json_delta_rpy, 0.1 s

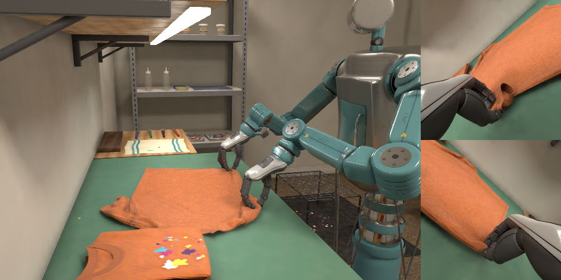R 539 -79 17, 3 0 -100, 100 3 3, 6, tips 15 35 125, 21 56 126, 4 57 125. L 489 230 18, 5 1 -100, -94 -34 -5, 19, tips 16 -32 124, 21 -69 126, 4 -62 125. Base. Camera 628 1109 414, -1 -97 -24, -100 1 0

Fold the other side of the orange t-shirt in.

{"right": {"position": {"x": 0.5, "y": 0.0, "z": 0.1}, "grip": 0.00, "thumb": {"thumb_x": 0.0, "thumb_y": 0.4, "thumb_z": 0.9}, "index": {"index_x": 0.1, "index_y": -1.9, "index_z": 0.0}, "middle": {"middle_x": 0.0, "middle_y": -1.5, "middle_z": 0.0}}, "left": {"grip": 0.13, "thumb": {"thumb_x": -1.0, "thumb_y": -1.1, "thumb_z": 0.0}, "middle": {"middle_x": 0.0, "middle_y": 1.4, "middle_z": 0.1}}}
